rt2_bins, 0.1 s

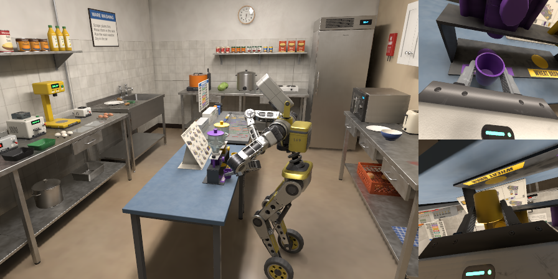R 393 -7 85, 91 1 -40, -1 100 0, 53. L 346 221 55, 91 8 -41, 9 -100 1, 53. Base. Camera -380 1786 875, 46 -83 -32, -88 -48 -2

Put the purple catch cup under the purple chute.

0 131 133 121 128 127 131 156 128 128 128 128 128 128 156 128 128 128
